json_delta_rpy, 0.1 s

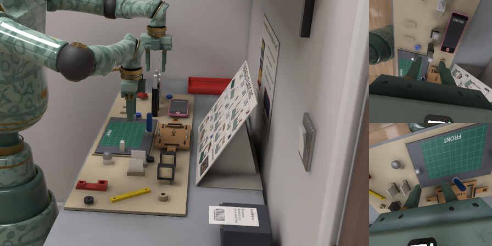R 447 -73 132, 1 1 -100, 0 100 1, 50. L 494 219 197, 0 0 -100, 100 0 0, 44. Base. Camera 655 -1549 741, -3 92 -39, 100 5 4

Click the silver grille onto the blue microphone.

{"right": {"position": {"x": -8.7, "y": -16.3, "z": -6.7}}}
